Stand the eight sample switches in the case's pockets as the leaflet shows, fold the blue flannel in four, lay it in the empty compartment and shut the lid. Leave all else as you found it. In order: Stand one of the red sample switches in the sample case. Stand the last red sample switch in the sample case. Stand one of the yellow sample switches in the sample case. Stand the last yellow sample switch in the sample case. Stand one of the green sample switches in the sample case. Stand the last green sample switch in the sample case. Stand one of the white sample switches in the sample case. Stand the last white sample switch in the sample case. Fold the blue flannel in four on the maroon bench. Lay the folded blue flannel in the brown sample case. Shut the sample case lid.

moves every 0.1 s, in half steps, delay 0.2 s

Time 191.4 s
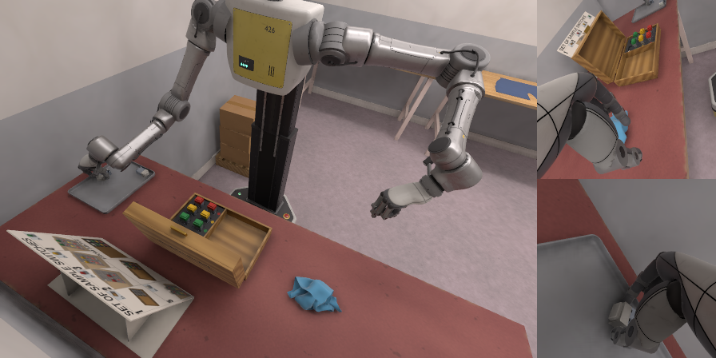C545 R334706439502597523400500509016t515528634i517574636m507547580r489544571e411645496 L604646364499600500599501510021t514475634i517424636m507453580r489456571e651557438

Rt500501499i500497499
Rm500500499r500500499
R499496503
R499476503t500502500m500500498
R499452503i500499500r500500499
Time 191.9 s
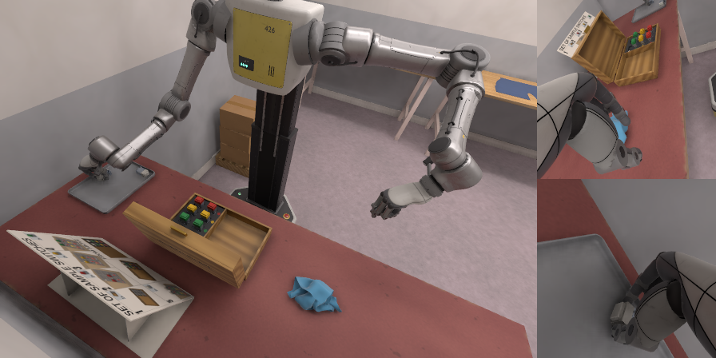C545 R334706439502598522400500509015t515528634i517571635m507547579r489544570e411645496 L604646364499600500599501510021t514475634i517424636m507453580r489456571e651557438

R499440503
R503438501500498500500
R511442496502488499500
R523442489502474499500e496504525
R540432481500460500500e499506538
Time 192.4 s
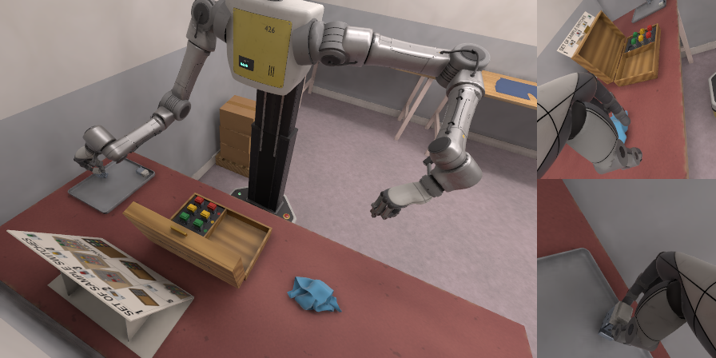C545 R335692439501598522400500505015t515528634i517572636m507547578r489544569e411645499 L604646364499600500599501510021t514475634i517424636m507453580r489456571e651557438

R555420475500448500500
R569412467500440500500
R579412461501436497500
R586420457501434497500
R590426452499432498500e487494517
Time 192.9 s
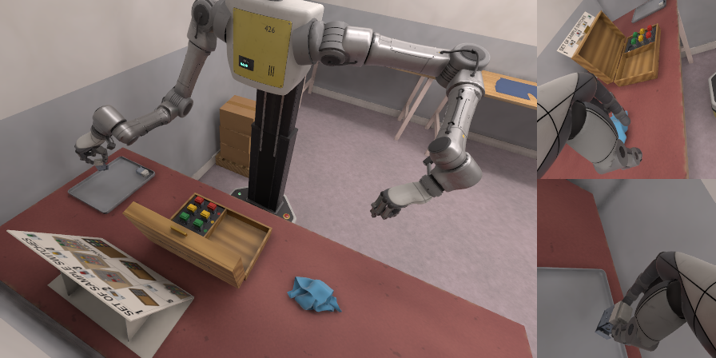C545 R350671431490597520408499460014t515528634i517572636m507547578r489544569e412647509 L604646364499600500599501510021t514475634i517424636m507453580r489456571e651557438

R595438449498432497500e483492510
R599446447500434496500e484492500
R602458445500434496500e485492490
R605466441499432494500
R606478440499432494500
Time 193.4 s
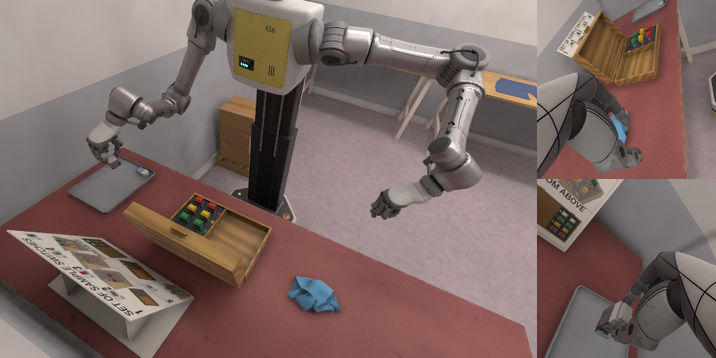C545 R375656418481597512447500415014t515528634i517572636m507547578r489544569e408645511 L604646364499600500599501510021t514475634i517424636m507453580r489456571e651557438

R607488438497432495500
R609500437499432494500
R608508435499432494500
R607520433499432491500
R605528434499432491500
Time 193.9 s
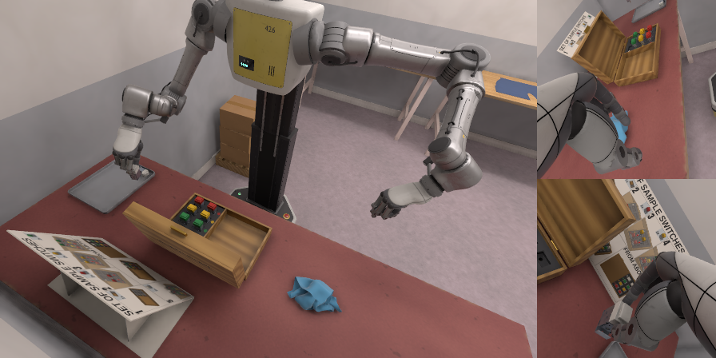C545 R403654401480598500505501400014t515528634i517572636m507547578r489544569e405643504 L604646364499600500599501510021t514475634i517424636m507453580r489456571e651557438

R602536433499434491500
R601542434502434492500
R596548435502434492500
R594552434502432492500e508474414
R589558434502432492500
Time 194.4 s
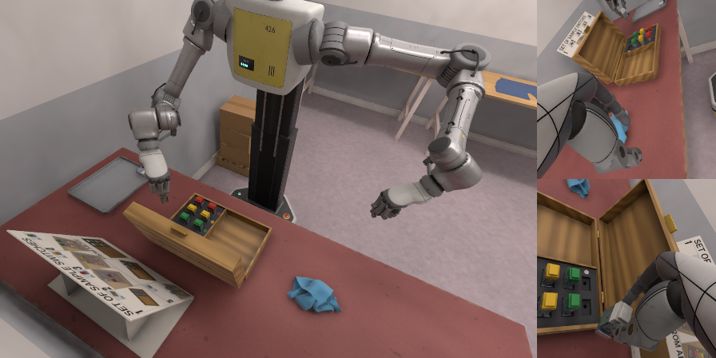C545 R430664384488599493560502420014t515528634i517572636m507547578r489544569e403638488 L604646364499600500599501510021t514475634i517424636m507453580r489456571e651557438

R580564439503436494500
R555576459501456495500
R529580478501474495500
R510554494
R503520501
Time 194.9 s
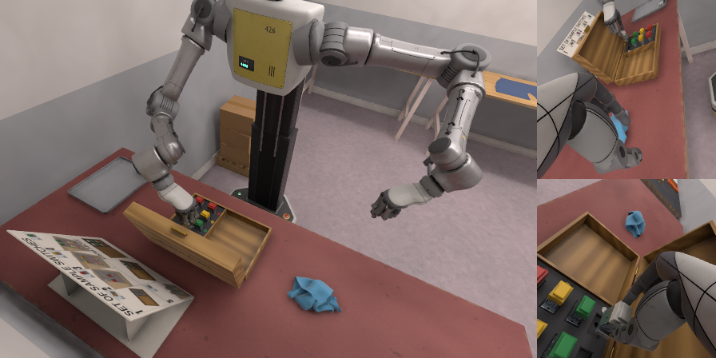C545 R448683371495600493590501456014t515528634i517572636m507547578r489544569e409632469 L604646363499600500599501510021t514475634i517424636m507453580r489456571e651557438

hold
R499498503498500501500
hold
R500500500
R499508494
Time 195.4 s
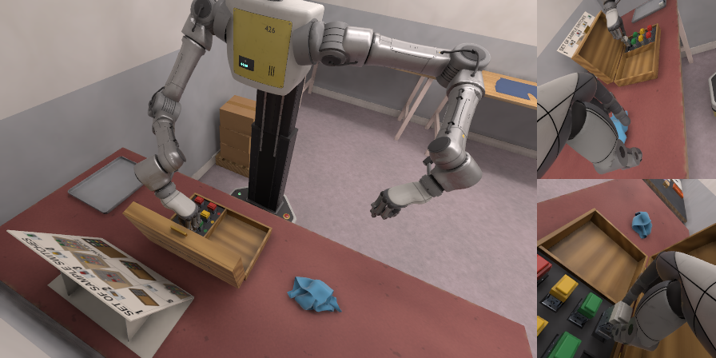C545 R448685371496600492590500457014t515528634i517572636m507547578r489544569e410632468 L604646364499600500599501510021t514475634i517424636m507453580r489456571e651557438

R500514488
R499518491
R499518498
R498518501
R499516503499500498500
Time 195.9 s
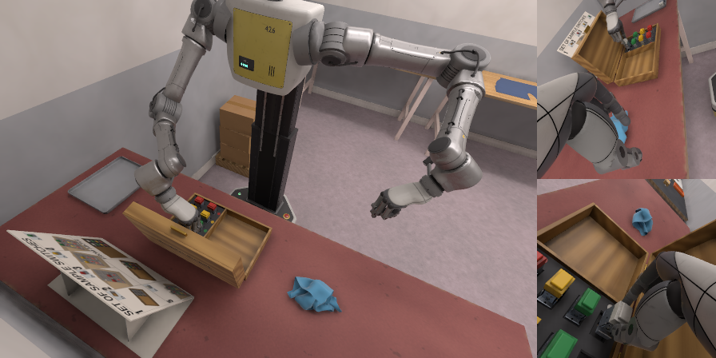C545 R448690369496600492590501457014t515528634i517572636m507547578r489544569e412632466 L604646363499600500599501510021t514475634i517424636m507453580r489456571e651557438

R499510503
hold
hold
hold
R500500504500502500500
hold
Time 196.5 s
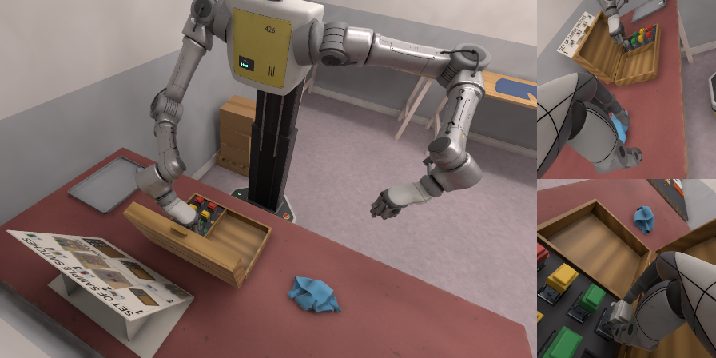C545 R448692369497600492590500457014t515528634i517571636m507547578r489544569e413632466 L604646364499600500599501510021t514475634i517424636m507453580r489456571e651557438

R500502504500502500500
R500502504
R499506503
R498506501
hold
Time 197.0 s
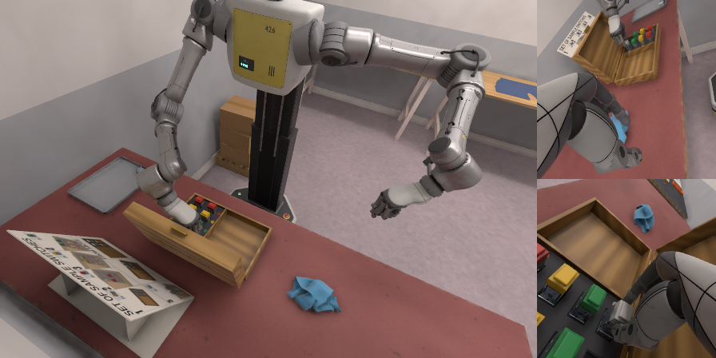C545 R449693369496600492590500456014t515528634i517571636m507547578r489544569e413632467 L604646364499600500599501510021t514475634i517424636m507453580r489456571e651557438

hold
hold
R499500503
hold
R501500502t500501500i500499500
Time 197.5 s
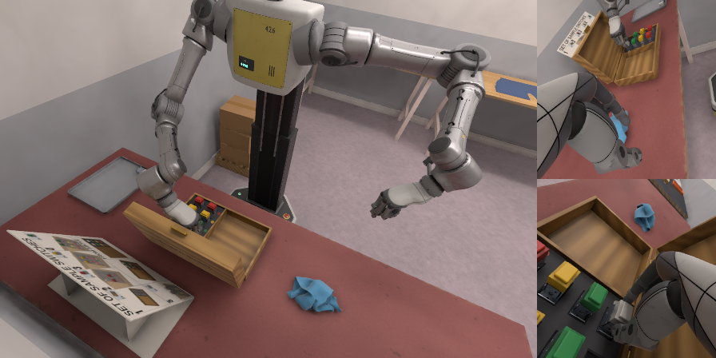C545 R449694369496600492590500456014t515528634i517571636m507547578r489544569e414632466 L604646364499600500599501510021t514475634i517424636m507453580r489456571e651557438

Rt500499500i500501500
hold
Rt500499500i500502500
Rt500499500i500502500
Rt500497500i500504500
hold
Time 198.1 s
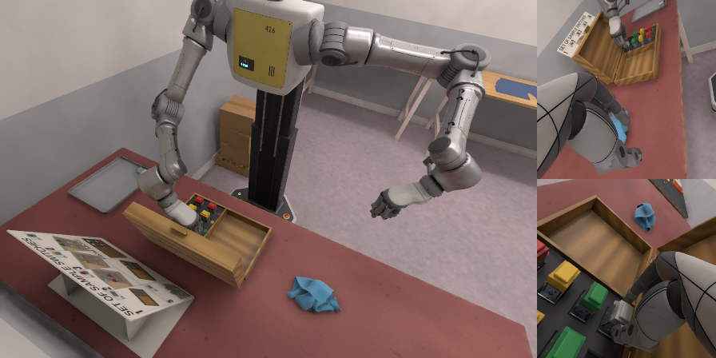C545 R449694369496600492590500456017t515527635i517573636m507547578r489544569e414632466 L604646364499600500599501510021t514475634i517424636m507453580r489456571e651557438

Rt500498500
Rm500500501r500500501
Rt500501500
Ri499500500m500500502r500500501
Rr500500501
hold
R499488503
R499438503
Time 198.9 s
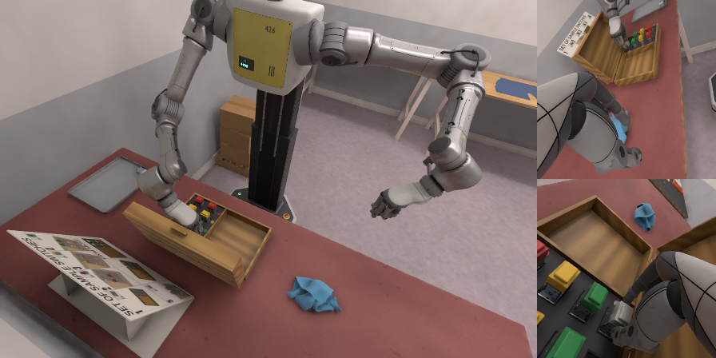C545 R449694369496600492590500456020t514525634i516577636m507547580r489544571e414632466 L604646364499600500599501510021t514475634i517424636m507453580r489456571e651557438

R494390510498500501500
R474388543497514502500
R450416580495530503500e457526592
R432442606493544504500e470542627
R423456614493554504500e483542635
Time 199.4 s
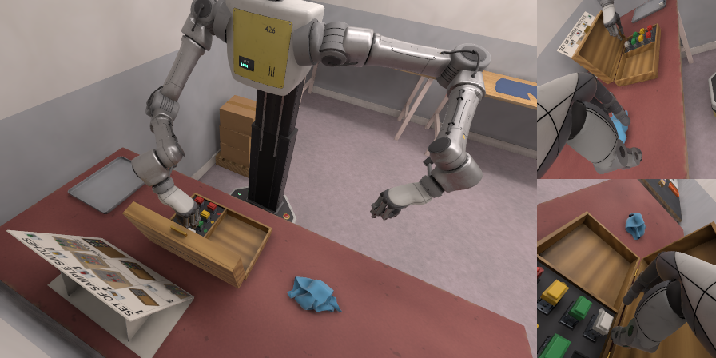C545 R445675374494599491587500450020t514525634i516577636m507547580r489544571e405633477 L604646363499600500599501510021t514475634i517424636m507453580r489456571e651557438

R417470616496560505500e498538635
R416482614497562506500e512534632
R414496615497566506500e529532629
R411508614499566505500e542530624
R410520612501566506500
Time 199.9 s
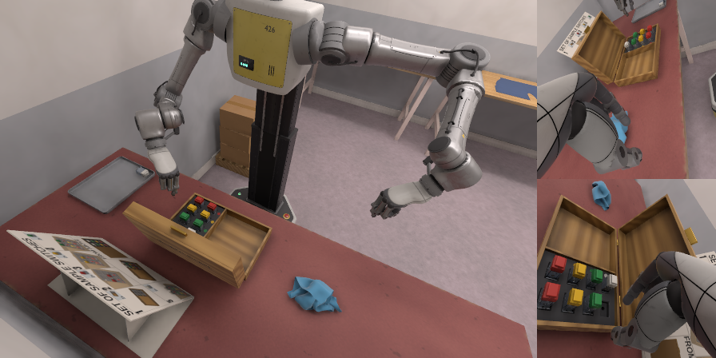C545 R424666402485598490552499415020t514525634i516577636m507547580r489544571e404643512 L604646364499600500599501510021t514475634i517424636m507453580r489456571e651557438

R409532611501566506500
R409548606501564506500
R410558601500560504500
R412566595502556503500
R413574592502554503500
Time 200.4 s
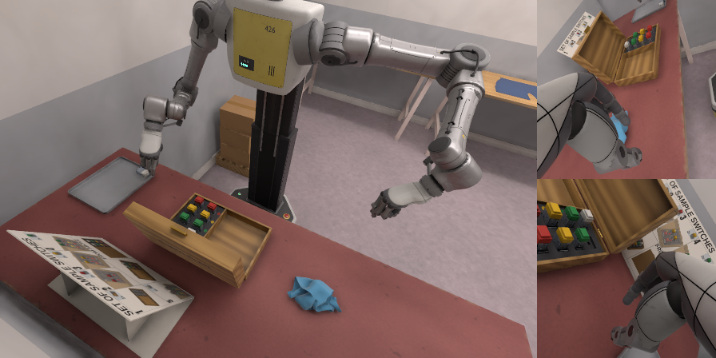C545 R401674429479598500497499400020t514525634i516577636m507547580r489544571e419648539 L604646364499600500599501510021t514475634i517424636m507453580r489456571e651557438

R412580588502548503500
R419580580501542502500
R449554551501526502500
hold
R497504506
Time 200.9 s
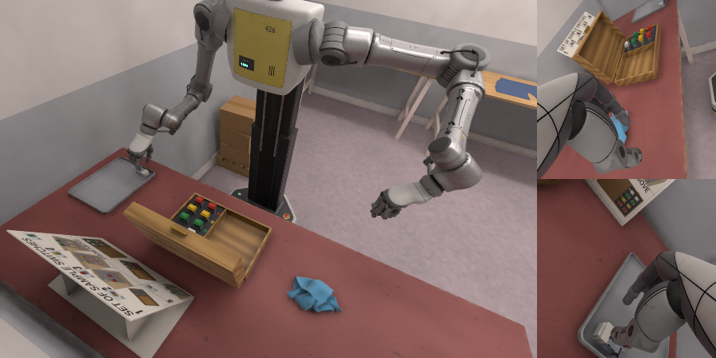C545 R379693450481598509457500410020t514525634i516577636m507547580r489544571e430649549 L604646364499600500599501510021t514475634i517424636m507453580r489456571e651557438

hold
R499502503
R500518500501502502500
R500534500
R500536500
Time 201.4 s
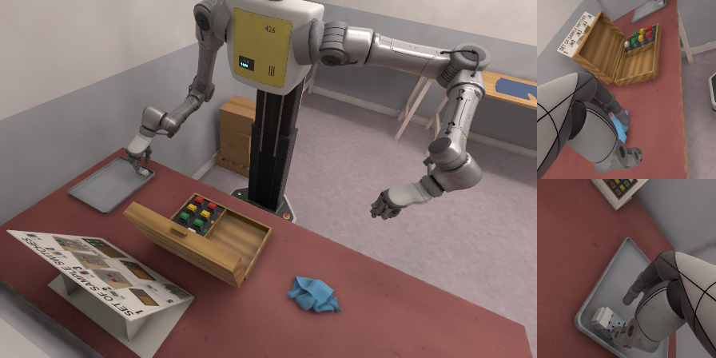C545 R378694451480597510455500411020t514525634i516577636m507547580r489544571e431649549 L604646364499600500599501510021t514475634i517424636m507453580r489456571e651557437

R500528500
R501516502
hold
hold
Rt500503500i500496500
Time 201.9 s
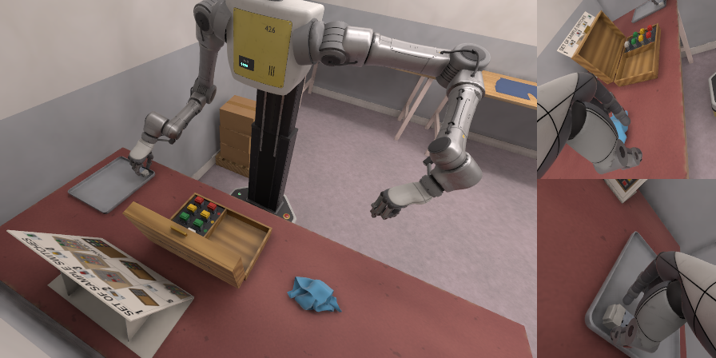C545 R378702450480597511454500411020t514525634i516577636m507547580r489544571e433650548 L604646364499600500599501510021t514475634i517424636m507453580r489456571e651557437

Rt501506500i500493500
Rt501506500i500493500
Rt501505500i500494500
Rt500501499i500497499
Rm500500499r500500499
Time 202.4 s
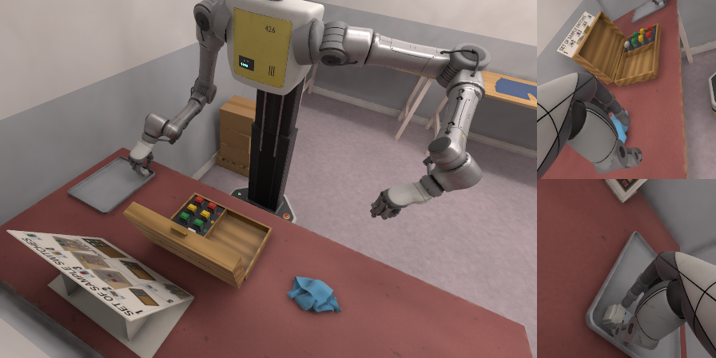C545 R378702451480597511454500411012t515531635i516571636m507547580r489544571e433650548 L604646364499600500599501510021t514475634i517424636m507453580r489456571e651557437

R497500502
R491500496t500501500m500500498
R484500488r500500499
R482500485
R483500487t500501500
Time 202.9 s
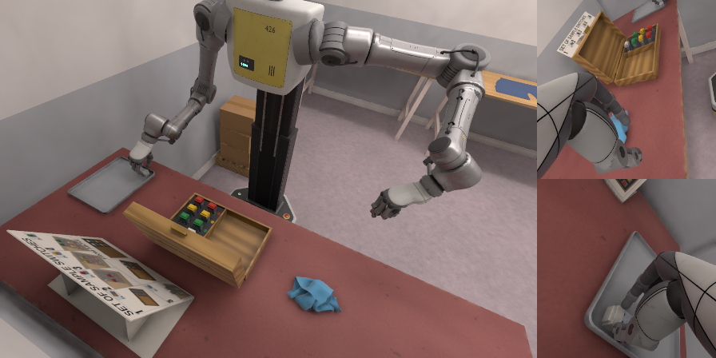C545 R377701450480597511454500411011t515530634i516568635m507547579r489544570e432650546 L604646364499600500599501510021t514475634i517424636m507453580r489456571e651557437

R489500493t500499500i500501500
Rt500497500i500505500m500500501r500500501
Rt499495500i500508500m500500502r500500502
hold
hold
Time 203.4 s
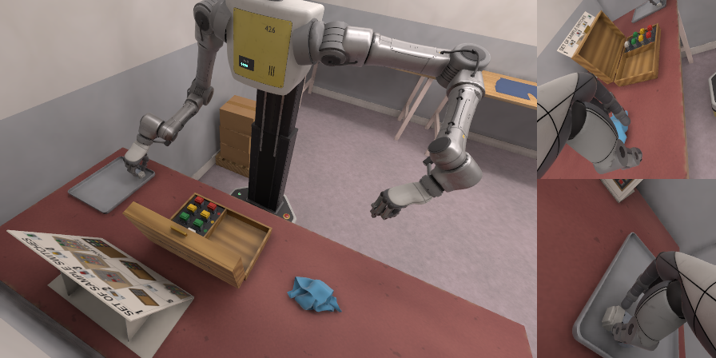C545 R374701447480597511454500411014t515529634i517571635m507547579r489544570e430650544 L604646364499600500599501510021t514475634i517424636m507453580r489456571e651557438

hold
hold
R499498503
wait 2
R500516504498494501500t500498500i500502500
R502532508498490501500t500502500i499500500
R502526508500492500500t501505500i500496500
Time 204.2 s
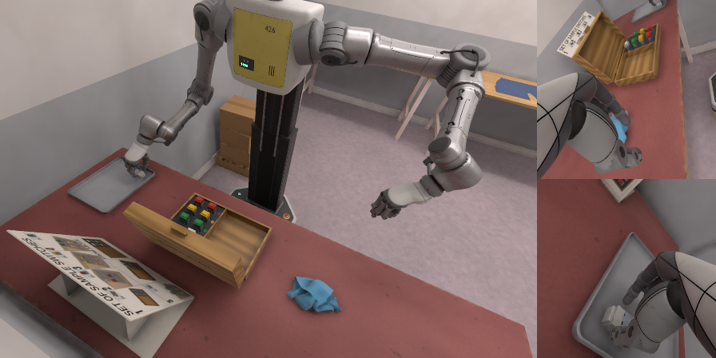C545 R374702447479597510456500410020t514525634i517577635m507547580r489544571e430650544 L604646364499600500599501510021t514475634i517424636m507453580r489456571e651557438

Ri500492500
Rt501504500i500496500
Rt500501500i500501500
Ri500500499m500500499r500500499
R499496503i500498500
R499476503
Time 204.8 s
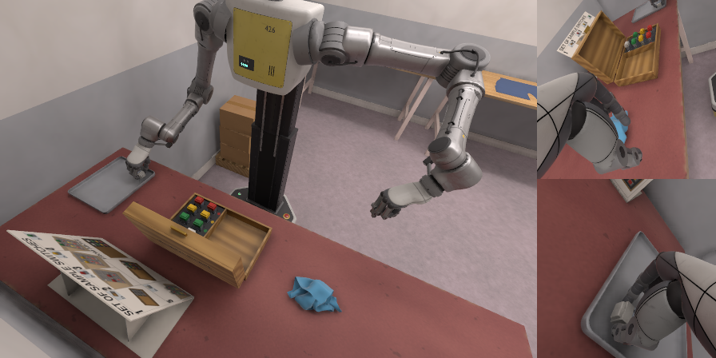C545 R375706448479597509459500409015t515529634i516574635m507547580r489544571e430650546 L604646364499600500599501510021t514475634i517424636m507453580r489456571e651557438

R499454503m500500499r500500499
R498440501t500502500
R500438500500498500500
R505438497500494500500
R513438490499488498500
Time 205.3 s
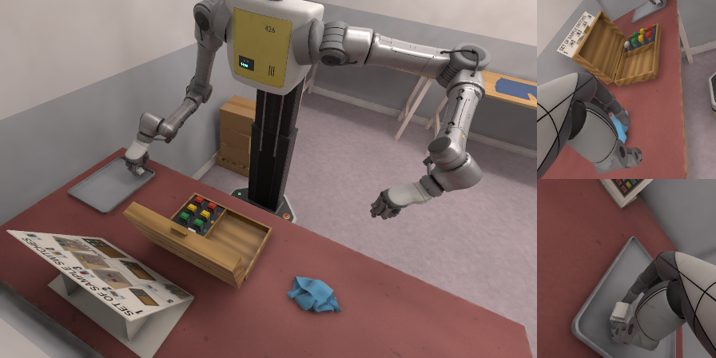C545 R375696448479597509459499409014t515529634i516573636m507547578r489544570e427648547 L604646364499600500599501510021t514475634i517424636m507453580r489456571e651557438

R525428476500476500500
R540418461500464500500
R557416443500452500500
R571422427501440497500
R578436415500434496500
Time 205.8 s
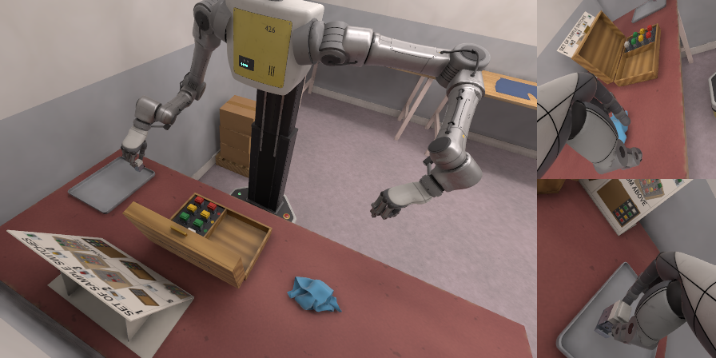C545 R382678441477597504478499402014t515530635i516573636m507547578r489544570e415644546 L604646364499600500599501510021t514475634i517424636m507453580r489456571e651557437

R579450410501432495500
R582468406501434495500
R582484402501434495500
R584500398502434492500e456478384
R582512394504436491500e470478374
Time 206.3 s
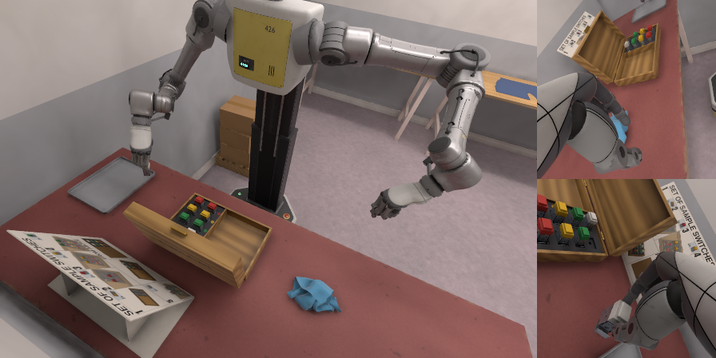C545 R403665418479598493535501406014t515530635i516573636m507547578r489544570e395637525 L604646364499600500599500510021t514475634i517424636m507453580r489456571e651557438

R581522393504440491500e485478367
R579530394504442491500e497474360
R578538395506444490500e513472356
R572544400507450492500
R553560428504464495500
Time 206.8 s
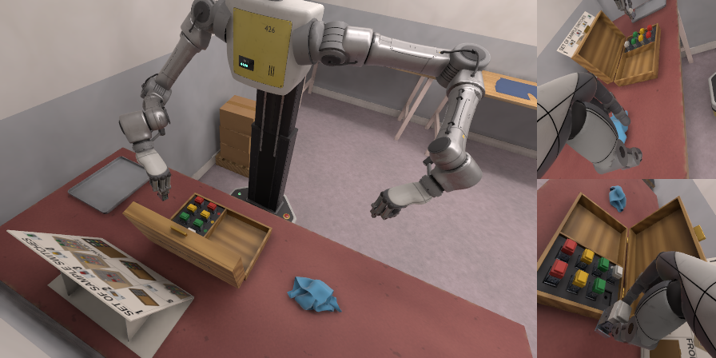C545 R425671391490599490579502438014t515530635i516573636m507547578r489544570e393631490 L604646364500600500599500510021t514475634i517424636m507453580r489456571e651557438

R531570461502480496500
R512552488
hold
hold
hold
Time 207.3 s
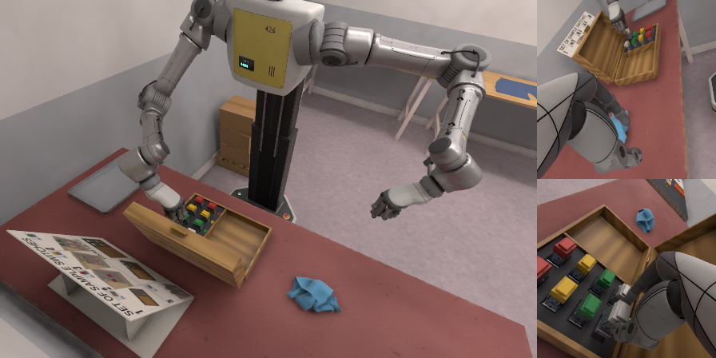C545 R435685378496600493591501458014t515530635i516573636m507547578r489544570e399629475 L604646363499600500599501510021t514475634i517424636m507453580r489456571e651557438

hold
hold
R500498500
R500498500
hold
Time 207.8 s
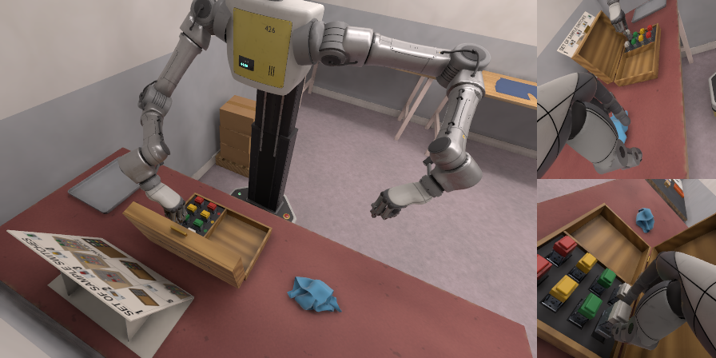C545 R435685378496600492590500457014t515530635i516573636m507547578r489544570e400629475 L604646363499600500599501510021t514475634i517424636m507453580r489456571e651557438

hold
R498508497
R496518493497500499500
R498522497
R498520501
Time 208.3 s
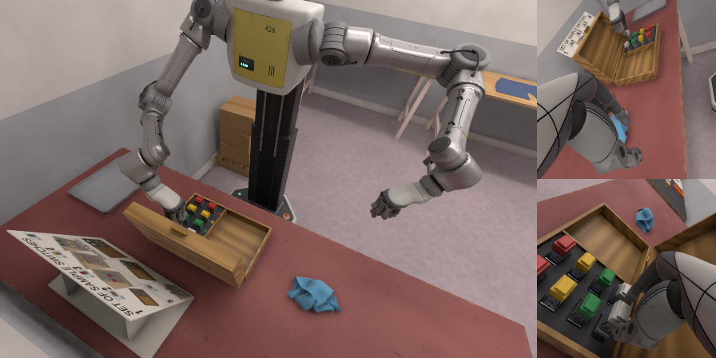C545 R435687376496600492590500457014t515530635i516573636m507547578r489544570e401629474 L604646364499600500599501510021t514475634i517424636m507453580r489456571e651557438

R498516501500500500500
R497514499
R499508498
hold
hold
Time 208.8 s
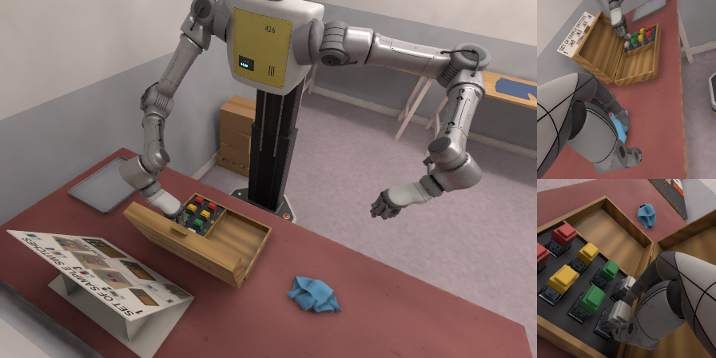C545 R434692376496600492590500457014t515530635i516573636m507547578r489544570e402630473 L604646364499600500599501510021t514475634i517424636m507453580r489456571e651557438

hold
hold
hold
R499498505
hold
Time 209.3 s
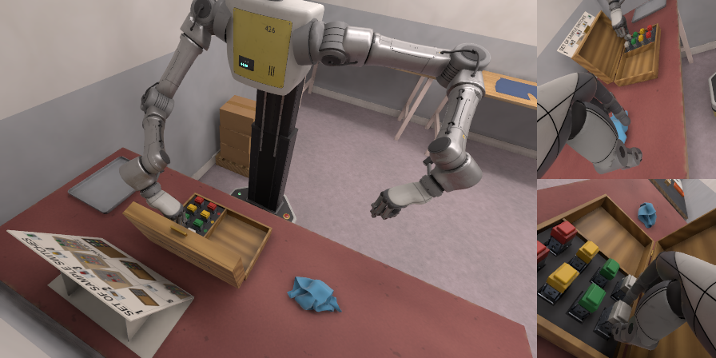C545 R434692375496600491590500457014t515530635i516573636m507547578r489544570e402630473 L604646364499600500599501510021t514475634i517424636m507453580r489456571e651557438

hold
hold
R499502503
R499508503
Rt500501500i500499500
Rt500499500i500501500
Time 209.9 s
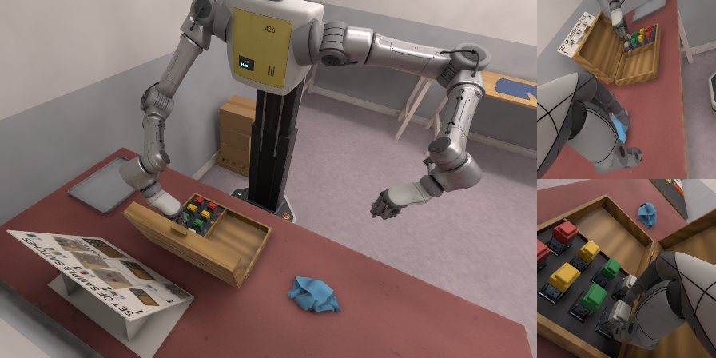C545 R434692376496600491590500457014t515530635i516573636m507547578r489544570e402630474 L604646364499600500599501510021t514475634i517424636m507453580r489456571e651557438

hold
R499500503t500499500i500501500
Rt500499500i500502500
Rt500497500i500504500
Ri500503500
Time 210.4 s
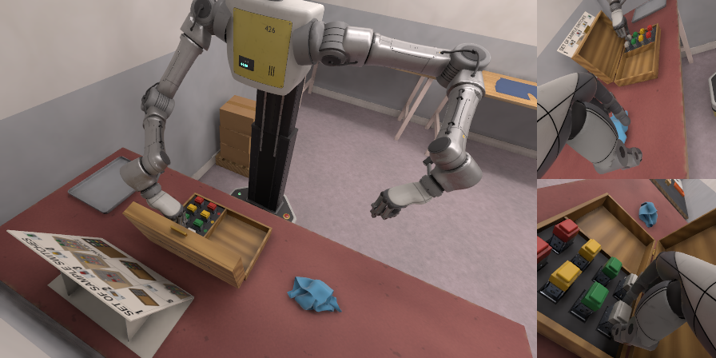C545 R434693376496600491590500457016t515528635i517574636m507547578r489544570e403630474 L604646364499600500599501510021t514475634i517424636m507453580r489456571e651557438

Rt500497500i500501500m500500501r500500501
hold
Rm500500501r500500501
Rr500500501
R499496503m500500501 L492494502498502501500t500497500i499503500
L456480491491506505500m500500499
R499488503 L415462478484512509500i500503499r500500499
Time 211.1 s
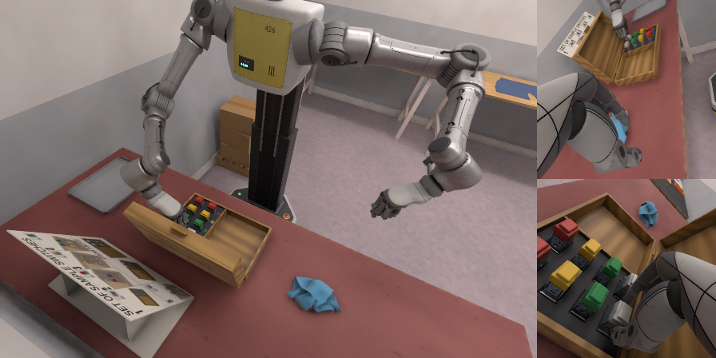C545 R434693376496600491590500457021t514525635i517577636m507547579r489544571e403630474 L604646364499600500599501510021t514475634i517424636m507453580r489456571e651557438

R496444505t500499500i500501500 L392452470480516514500i500501500m499500500r501500500e487502461
R489394509496498500500 L390452469479518515500r500500501e484502456
R475372524490494503500 L391452471479518515500m500500501r500500501
R461376541484492505500 L392452473479518515500
R451380551481490507500 L392450473479518515500
